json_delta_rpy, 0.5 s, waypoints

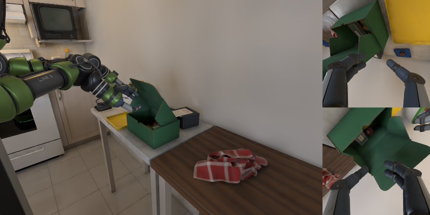R 422 14 219, 81 39 -44, -6 79 61, 35, tips 0 -27 146, 12 26 147, -12 25 146. L 453 252 189, 64 -40 -66, 27 92 -30, 47, tips 0 32 146, 12 -31 147, -12 -31 146. Base. Camera 250 -603 436, 39 85 -36, 91 -42 -2

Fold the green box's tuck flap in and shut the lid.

{"right": {"position": {"x": -6.8, "y": 36.5, "z": 42.0}, "rotation": {"roll": 14.2, "pitch": 11.9, "yaw": -12.5}, "thumb": {"thumb_x": 0.0, "thumb_y": -0.1, "thumb_z": 0.0}, "index": {"index_x": 0.0, "index_y": -0.3, "index_z": -0.1}, "middle": {"middle_x": 0.0, "middle_y": -0.4, "middle_z": -0.1}}, "left": {"position": {"x": 89.3, "y": 4.7, "z": 0.5}, "rotation": {"roll": -13.0, "pitch": 17.0, "yaw": -13.2}, "thumb": {"thumb_x": 0.0, "thumb_y": -0.3, "thumb_z": 0.0}, "index": {"index_x": 0.0, "index_y": -0.1, "index_z": -0.1}, "middle": {"middle_x": 0.0, "middle_y": -0.1, "middle_z": -0.1}}, "base": {"forward": -0.1, "left": -0.1, "turn_left": 0.0}}
